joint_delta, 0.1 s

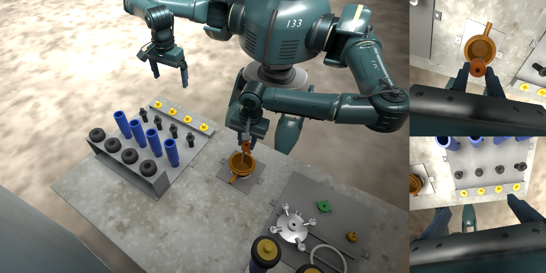R joints 112 70 -94 127 -74 99 -121, 337 -272 1027, -1 -1 -100, 0 -100 1, 110. L joints 91 24 -97 110 -92 84 -94, 387 44 897, 1 1 -100, 1 -100 -1, 31. Torso joints 364. Base. Camera 868 186 1537, -54 -34 -77, -48 88 -5

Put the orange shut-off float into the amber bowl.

R500501500500500500500500 L489486494488487490504496 B500500500
